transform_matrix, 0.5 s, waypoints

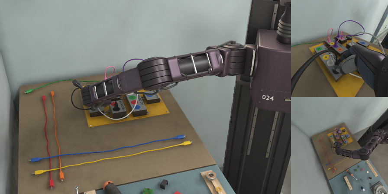R 108 -650 51, -31 -53 -79, -87 50 1, 2, tips 15 28 105, 13 48 105, 6 38 52, -8 36 47, -18 35 42. Base. Camera 1180 -175 829, -81 -21 -55, -24 97 -1
matrix: -0.385 -0.868 -0.314 0.108 -0.687 0.496 -0.531 -0.650 0.617 0.011 -0.787 0.051; gripper: 0.002; thumb: 0.015 0.028 0.105; index: 0.013 0.048 0.105; middle: 0.006 0.038 0.052; ring: -0.008 0.036 0.047; little: -0.018 0.035 0.042
base: 0.000 0.000 0.000

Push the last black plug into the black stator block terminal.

matrix: -0.384 -0.868 -0.314 0.109 -0.687 0.496 -0.531 -0.651 0.617 0.012 -0.787 0.069; gripper: 0.000; thumb: 0.014 0.041 0.101; index: 0.015 0.036 0.101; middle: 0.006 0.037 0.053; little: -0.018 0.035 0.043
